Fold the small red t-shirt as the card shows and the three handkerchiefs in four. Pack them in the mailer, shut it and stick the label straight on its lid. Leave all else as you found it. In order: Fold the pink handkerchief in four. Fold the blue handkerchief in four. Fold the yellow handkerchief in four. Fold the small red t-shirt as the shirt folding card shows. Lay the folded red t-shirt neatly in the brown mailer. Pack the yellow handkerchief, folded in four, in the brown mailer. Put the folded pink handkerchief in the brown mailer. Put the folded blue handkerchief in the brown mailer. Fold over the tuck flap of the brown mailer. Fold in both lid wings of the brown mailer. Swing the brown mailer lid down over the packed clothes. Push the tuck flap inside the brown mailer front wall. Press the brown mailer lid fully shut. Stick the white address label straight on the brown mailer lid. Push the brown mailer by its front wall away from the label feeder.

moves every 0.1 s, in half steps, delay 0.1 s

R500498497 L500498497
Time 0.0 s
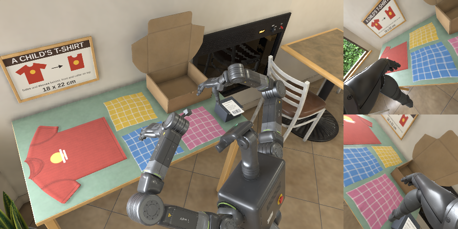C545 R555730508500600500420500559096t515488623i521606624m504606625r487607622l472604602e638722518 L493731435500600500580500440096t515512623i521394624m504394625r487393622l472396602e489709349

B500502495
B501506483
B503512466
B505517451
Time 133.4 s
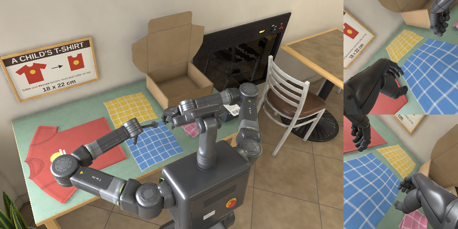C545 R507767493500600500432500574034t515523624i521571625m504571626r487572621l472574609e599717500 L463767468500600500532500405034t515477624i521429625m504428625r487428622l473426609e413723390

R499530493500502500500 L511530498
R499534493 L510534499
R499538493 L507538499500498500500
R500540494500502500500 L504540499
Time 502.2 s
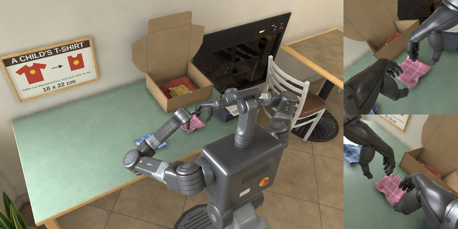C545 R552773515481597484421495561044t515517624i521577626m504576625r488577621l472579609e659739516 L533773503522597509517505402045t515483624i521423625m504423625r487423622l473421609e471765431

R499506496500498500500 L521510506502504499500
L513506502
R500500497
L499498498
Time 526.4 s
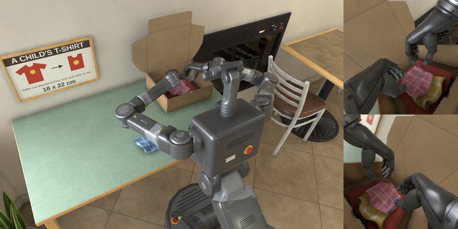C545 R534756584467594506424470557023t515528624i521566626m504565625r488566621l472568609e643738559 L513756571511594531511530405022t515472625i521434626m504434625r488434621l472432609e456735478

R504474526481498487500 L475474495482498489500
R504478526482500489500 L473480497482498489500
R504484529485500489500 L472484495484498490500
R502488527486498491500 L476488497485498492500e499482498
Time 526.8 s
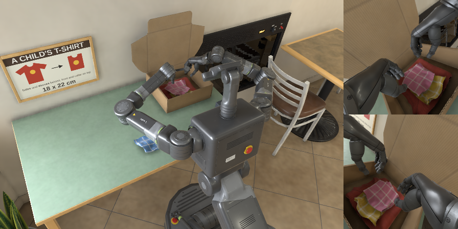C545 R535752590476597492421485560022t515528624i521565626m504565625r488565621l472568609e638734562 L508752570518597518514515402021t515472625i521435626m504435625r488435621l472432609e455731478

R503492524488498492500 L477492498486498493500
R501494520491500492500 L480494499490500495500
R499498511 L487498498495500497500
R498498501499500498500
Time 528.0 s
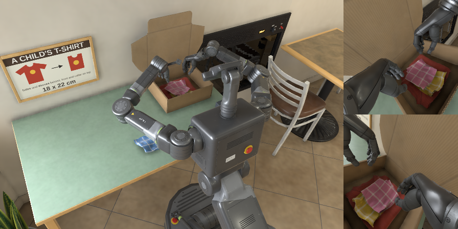C545 R531755593483597484421496561016t515532624i521562625m504564625r488562621l472564609e630734564 L501748568524597508512506401021t515472625i521435626m504435625r488435621l472432609e453728475

R470524484502502496500i500498501m500497501 L487486488500508500500
R471526485502502496500t499500502i500498501m500497501r500496500l500496500 L485486486500508500500
R473528484499502496500t500499500i500499500m500501500r500498500 L487488485500510500500
R474528485499504496500t500505498i500496498m500498499r500498500 L488490486500510500500
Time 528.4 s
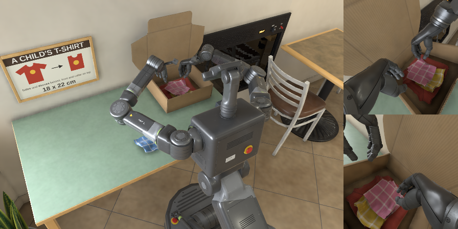C545 R525761590486598484422499562009t515535625i521558626m504560625r488558621l472560609e624736564 L498746566524597507505506400021t515472625i521435626m504435625r488435621l472432609e451728473

R473530487500504494500t500503500i500498500m500497500 L488492486500508500500
R471530488500502494500t500501500m500499500r500496500l501497500 L487492485500508500500
R474528491499502493500t500505499i500498500m500500499 L490492485500508500500
R478526493499504493500t500502500i500497500m500496500r500496500l500495500 L491494487500508500500
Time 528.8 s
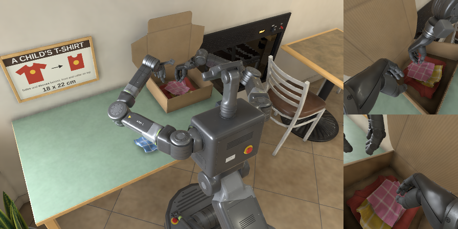C545 R519768587489598484423502564005t515538624i521556625m504558625r488555622l472558609e618738564 L496745563524597505499506400021t515472625i521435626m504435625r488435621l472432609e449728470

R483526493498504494500t500502501i500495500m500496501r500496500l500496500e477500501 L494496490500508500500
R489524496499502496500t500501501 L498496494500506500500
R496520498500502497500t500503501m500495500 L500496497500504500500
R499518498t500504499i500497499m500498499
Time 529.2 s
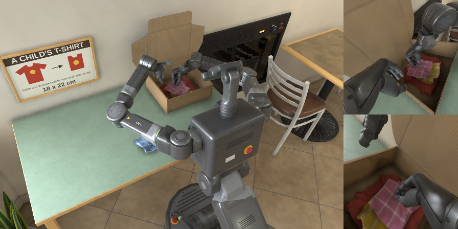C545 R516774587493598483424506565000t515540625i521552626m504555626r488551622l472553609e614739564 L495744561525597504494506400021t515472625i521435626m504435625r488435621l472432609e449728469

R502514499t501510497i499493498m500497499 L500498497
R502512499t501510496m500498499
Rt500504499i500496499m500499500
Rt501503499
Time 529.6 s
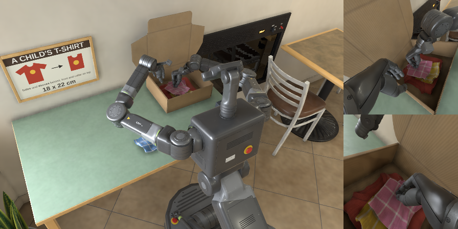C545 R516777587493598483425507566000t514543624i521552626m504551625r488551621l473553609e614740564 L495744561524597504493506400021t515472625i521435626m504435625r488435621l472432609e449728469

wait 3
R500498497
hold
R502498499
R503498500500502500500
R504498502500504500500
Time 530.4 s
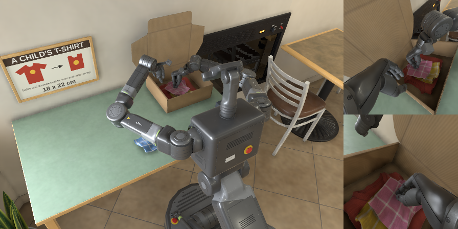C545 R516777587493598483425507566000t515542624i522551626m504551625r488551621l473553609e615740564 L495744561524597504493506400021t515472625i521435626m504435625r488435621l472432609e449728469

R505498503500506500500
R507496505500508500500
R507496508500508500500i499497499
R507496508500510500500
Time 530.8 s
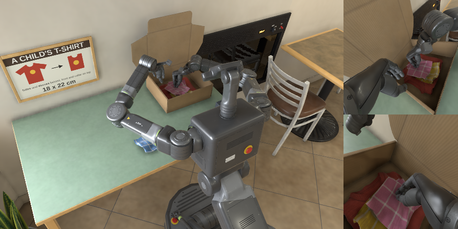C545 R517777588493598483429507570000t515542624i522551626m504551625r488551621l473553609e615740564 L495744561524597504493506400021t515472625i521435626m504435625r488435621l472432609e449728469

R507498508500510500500
R508498506500510500500
R508498506500510500500i500498499
R507498505502510499500
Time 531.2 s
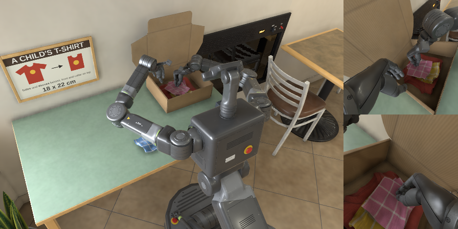C545 R519777590491598483434507575000t515542624i521551626m504551625r488551621l473553609e616740564 L495744561524597504493506400021t515472625i521435626m504435625r488435621l472432609e449728469

R505498506502508499500t500503499
R505496506500508500500
R505496503500506500500
R504498502500504500500
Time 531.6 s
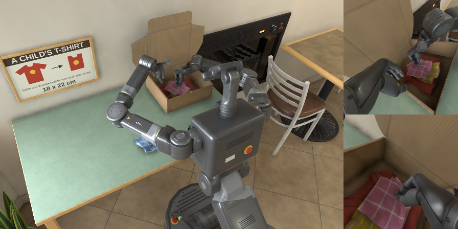C545 R520777592491598484439507579000t514541625i521549625m504551625r488551621l473553609e616740564 L495744561524597504493506400021t515472625i521435626m504435625r488435621l472432609e449728469

R503498500
hold
Rt502511496i500495498m500498499r500496500l500496500
Rt503518493i499491497m501496499
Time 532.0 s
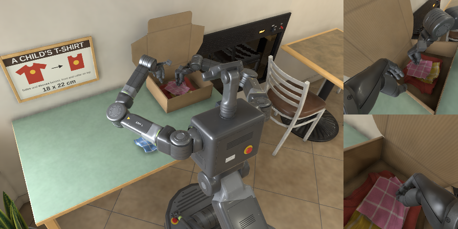C545 R520777592491598484439507579000t514541624i521549625m504551625r488550622l472552610e616740564 L495744561524597504493506400021t515472625i521435626m504435625r488435621l472432609e449728469

Rt503518492m501496498
Rt503517493
Rt503517494i498490496
Rt502512496i499494497m500497499r500504500l500504500
Rt501503499i500498499m499500500
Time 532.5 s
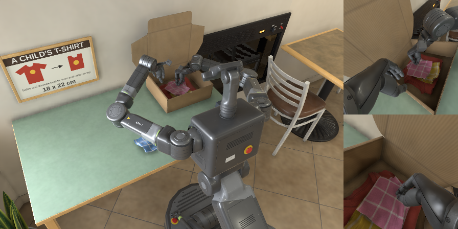C545 R520777592491598484439507579000t513543624i521550625m505551625r488547621l472550609e616740564 L495744561524597504493506400021t515472625i521435626m504435625r488435621l472432609e449728469

R502502499t501501499i501500499
R502504499t501501499i500501500
R502504499t502506498i500497499m500499500r500497500l500496500
R502504499t502513495i499494497m500497499r500496500
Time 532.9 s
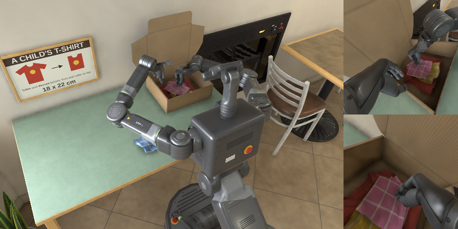C545 R520778592491598484439507579000t513541624i521549625m504551625r488550622l472552610e617741564 L495744561524597504493506400021t515472625i521435626m504435625r488435621l472432609e449728469

R502504499t503518493i499491496m501496498
R502504499t503518493
R502504499t504517494
R503504500t504517494i498493497
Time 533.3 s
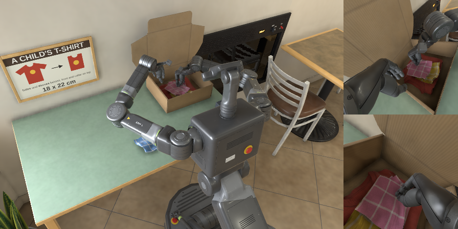C545 R520780592491598484439507579000t513543623i522546624m504550625r488547622l472549609e617741564 L495744561524597504493506400021t515472625i521435626m504435625r488435621l472432609e449728469

R502504499
R502504499
hold
hold
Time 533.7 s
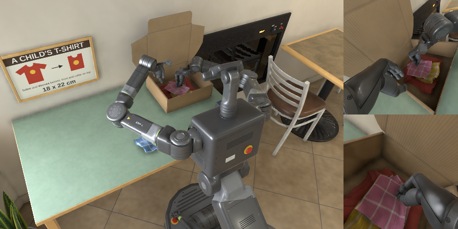C545 R520781592491598484439507579000t512544624i522547625m504551625r488547622l472549609e617742564 L495744561524597504493506400021t515472625i521435626m504435625r488435621l472432609e449728469

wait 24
R503498500
R507498505
R510498505
R510498505
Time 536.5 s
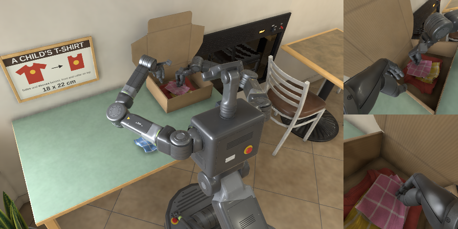C545 R521781593491598484439507579000t512544624i522547625m504551625r488547621l472549609e618742564 L495744561524597504493506400021t515472625i521435626m504435625r488435621l472432609e449728469

R510498505
R510498505
R510496505
R508496506
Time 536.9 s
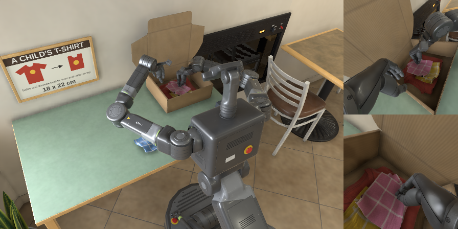C545 R523781595491598484439507579000t512544624i522547625m504551625r488547621l472549609e619742564 L495744561524597504493506400021t515472625i521435626m504435625r488435621l472432609e449728469

R508498506
R508498503
hold
hold
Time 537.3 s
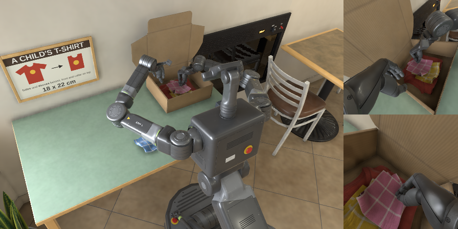C545 R525781596491598484439507579000t512544624i522547625m504551625r488547621l472549609e620742564 L495744561524597504493506400021t515472625i521435626m504435625r488435621l472432609e449728469

hold
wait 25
R502490499 L500496497
R502480499 L499496496i500499500m500499500r500499500l500499500
R500474497 L498494494
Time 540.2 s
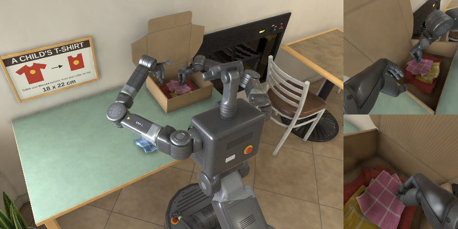C545 R525779596491598484439507579000t512544624i522547625m504551625r488547621l472549609e620741564 L494744561524597504493506400022t515472625i521435626m504435625r488434621l472432609e449728469

R500472497 L496494493t500501500
R500468497 L495492491
R500464497e495480504 L496492490i500499500m500499500r500499500l500499500
R499462496t503508497i499497498m500498499r500502500l500501500e495478504 L498492489t500501500
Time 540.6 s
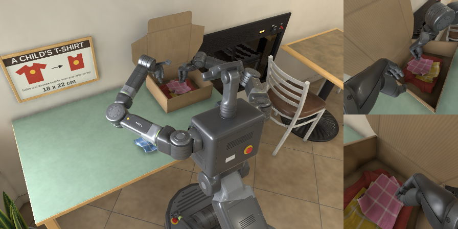C545 R525773596490598484439507579000t512544624i522547625m504551625r488547621l472549609e620738564 L493743560524597504493506400023t515472625i521434626m504434625r488433621l472431609e448728468

R500460494t502504499i500501500m500499500r500504500l500504500 L497492487t500501500i500499500m500498500r500498500l500499500
R500456494t502501499i500502500m499500500 L497492484i500499500r500499500
R501450492501498502500t502501499i501504501 L497492484500498500500t500502500i500499500r500499500l500498500
R502442485503494503500t502500500i501504501m500501500r500503500l500503500 L499492477500494500500i500499500
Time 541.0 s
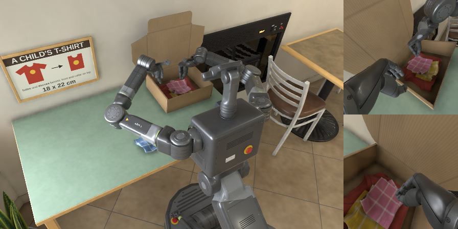C545 R525764595490598484439507579000t513541624i522548625m503551625r488550621l472552609e619734565 L493742557524597504494506400026t515474625i521433626m504432625r488432621l472430609e447728466

R506434473502492506500t501499500i501507502m500502500 L501490470500492500500i500498500m500499500r500499500e490490482
R508428461502492506500t501492500i501511500m500508500r500508500l499508500 L503488463500492500500i500499500r500499500e487488476
R509430452501490504500t501497500i501507501m500502500r500503500l500503500 L506490461500492500500t500501500i500498500m500498500r500498500l500499500
R508438445501490504500t501494500i500508499m500506500r500506500l500506500 L509492458500490500500i500499500
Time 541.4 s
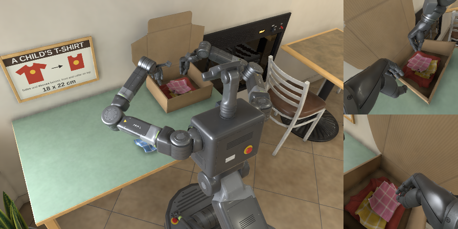C545 R526749588487598485434503575005t514537624i523556626m504556625r488556621l472558609e622729565 L493740550524597506500506400029t515475625i521431626m504431625r488431621l472429609e444726461

R508454440502490506500t501497500i499503500m500503500r500503500l501503500 L511494458500490500500t500502500i500499500l500498500
R507472438502490506500t501493500i499507499m500508500r500508500l500507500e517490498 L514494461500492500500r500499500
R507488438501490504500t501497500i499502500m500503500r500503500l500503500 L515498463497494500500t501502500i500499500m500499500r500499500
R504496438498490504500t501494501i499506500m500506500r500506500l500507500 L518500466497494500500r500499500
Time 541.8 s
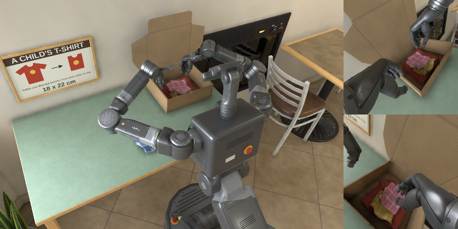C545 R527743575485598486428499570016t515531624i522562625m504562625r488563621l472564609e625727565 L496739542524597507507505400032t515477625i521430626m504430625r488429621l472427609e442725456

R503498436498492504500t500497500i499503500m500503500r500503500l500503500 L518504466500494500500i500498500m500498500r500499500l500499500
R503500434500492503500t500495500i500505500m500505500r500506500l500506500 L518506466500494500500t500501500i500499500r500499500
R503500434500492503500t500498500i500502500m500502500r500502500l500502500 L518506469500494500500t500501500i500499500r500499500l500498500
R502500432500492503500t500495500i500504500m500504500r500505500l500505500 L518506469500496500500r500499500
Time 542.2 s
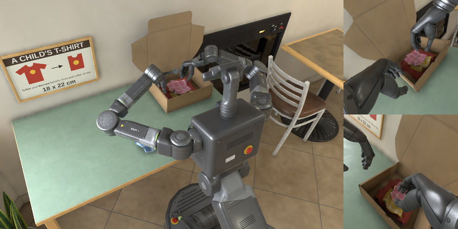C545 R528743561483597485424497565025t515527624i521567626m503567625r488568621l472570609e627728565 L499741535523597508511505401035t515478625i521428626m504428625r488428622l472426609e441726453

R500500433500494503500t500498500i500502500m501502500r500502500l500502500 L516508470500496500500t500501500i500499500m500499500r500499500
R502500438500494503500t500496500i500504500m501504500r500504500l500504500 L516510473500496500500
R501502441500494503500t500498500m500502500r500502500l500502500 L515510474500496500500t500501500i500499500r500499500
R501502446500494503500t500496500i500504500m500503500r500503500l500503500 L514508477
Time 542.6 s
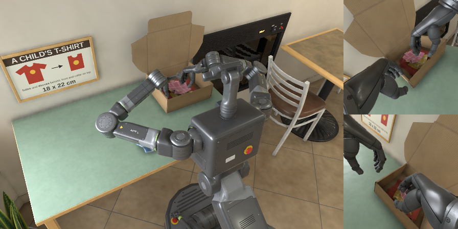C545 R528744548481597484422495562033t515523624i521571626m504571625r488572621l472573609e625729565 L503743530523597509514506401036t515479625i521427626m504427625r487427622l472425609e440726451

R500502455i500502500m500502500e490494501 L513506481500498500500
R500500473500498500500 L508502488
hold
hold
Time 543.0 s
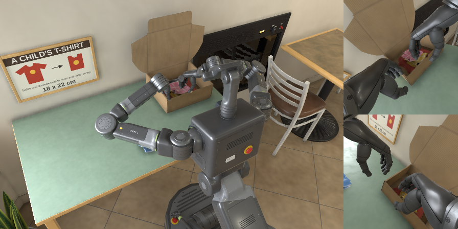C545 R528744541481597484420494560037t515521624i521573626m504573625r488573621l472575609e624728565 L504744527523597509515506401037t515479625i521427626m504427625r487426622l472425609e440727450

hold
hold
hold
L504498499
R503498500
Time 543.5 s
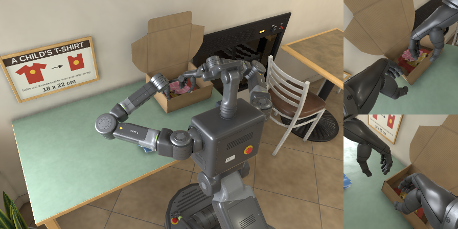C545 R528744541481597484420495560037t515520624i521573626m504573625r488573621l472575609e624728565 L504744527523597509515506401037t515479625i521427626m504427625r487426622l472425609e440727450

hold
hold
hold
B498502500
B493509500
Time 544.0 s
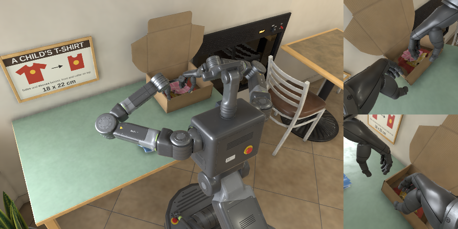C545 R528744542481597484420495560037t515520624i521573626m504573625r488573621l472575609e624728565 L505744527523597509515506401037t515479625i521427626m504427625r487426622l472425609e440727450

B486520500
B479530500
R494494487 B473538500
B469544501
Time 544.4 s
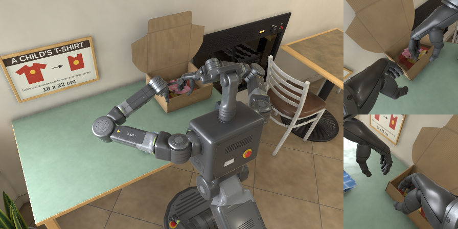C545 R523744531481597484420495560037t515520624i521573626m504573625r488573621l472575609e618728551 L500744517523597509515506401037t515479625i521427626m504427625r487426622l472425609e434727436

B465549501
B464551500
B463552500
B465550500
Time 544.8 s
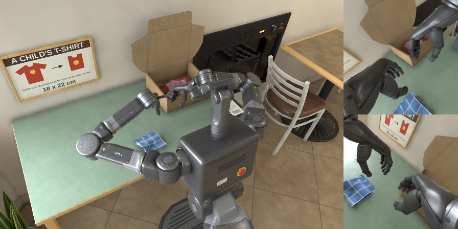C545 R513744506481597484420495560037t515520624i521573626m504573625r488573621l472575609e607728527 L489744492523597509515506401037t515479625i521427626m504427625r487426622l472425609e423727412

B468546500
B473538500
B478530501
B484522501
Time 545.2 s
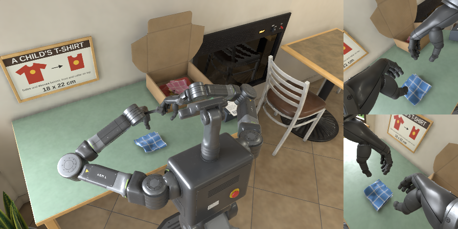C545 R502744484482597484420495560037t515520624i521573626m504573625r488573621l472575609e599728507 L479744470523597510516506401037t515479625i521427626m504427625r487426622l472425609e415727392

B491512500
hold
hold
hold
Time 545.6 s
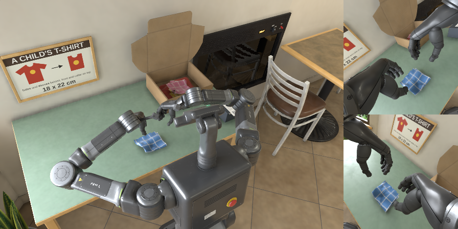C545 R501744479481597484420495560037t515520624i521573626m504573625r488573621l472575609e597728503 L477744465523597509516506401037t515479625i521427626m504427625r487426622l472425609e413727389

hold
hold
hold
hold
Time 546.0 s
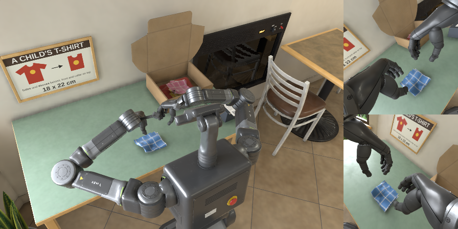C545 R501744480481597484420495560037t515520624i521573626m504573625r488573621l472575609e597728503 L478744465523597509516506401037t515479625i521427626m504427625r487426622l472425609e413727388

hold
R500512497 L503512497
R500524494 L505526496
R501536492501500502500 L506536495
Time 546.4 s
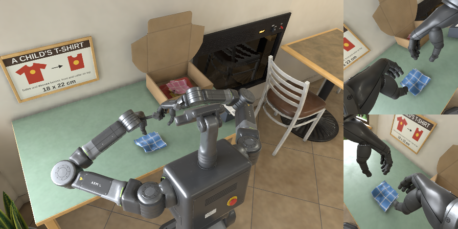C545 R501746480481597484420495560037t515520624i521573626m504573625r488573621l472575609e597729503 L478746465523597509516506401037t515479625i521427626m504427625r487426622l472425609e413728388

R502542490 L507540496503500500500
R502550490501500502500 L507548496
R499552490501500502500 L509552495
R499554490 L509554495501500502500
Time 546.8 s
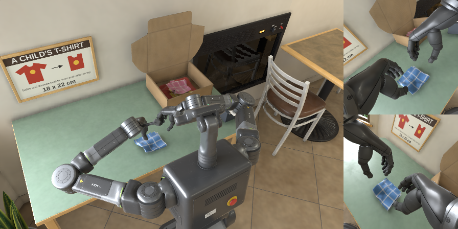C545 R501756478480597485420493560037t515520624i521573626m504573625r488573621l472575609e599736502 L479756465523597510515507401037t515479625i521427626m504427625r487426622l472425609e413734386

R501552489501500502500 L509554495
R502550490 L506550495503500500500
R501544492501500502500 L506544495
R499540493501500502500 L505538496
